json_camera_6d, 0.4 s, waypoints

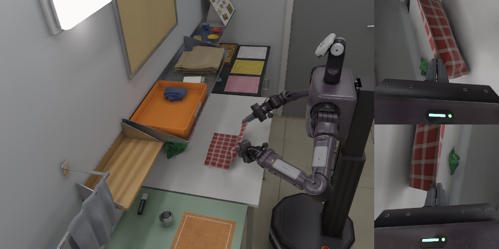R 348 -19 1986, -81 54 24, -57 -61 -55, 2. L 274 134 1792, -35 -5 94, 29 94 16, 2. Base. Camera 1324, -8 -80 -59
{"right": {"position": [0.348, -0.019, 1.986], "rotation": [0.153, 0.580, -0.800, -0.568, -0.611, -0.552], "gripper": 0.002}, "left": {"position": [0.274, 0.134, 1.792], "rotation": [0.892, -0.329, 0.311, 0.292, 0.943, 0.161], "gripper": 0.002}, "base": [0.000, 0.000, 0.000]}

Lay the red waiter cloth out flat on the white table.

{"right": {"position": [0.414, 0.041, 2.009], "rotation": [0.156, 0.580, -0.800, -0.669, -0.534, -0.517], "gripper": 0.004}, "left": {"position": [0.340, 0.194, 1.814], "rotation": [0.892, -0.329, 0.309, 0.336, 0.941, 0.032], "gripper": 0.000}, "base": [0.000, 0.000, 0.000]}
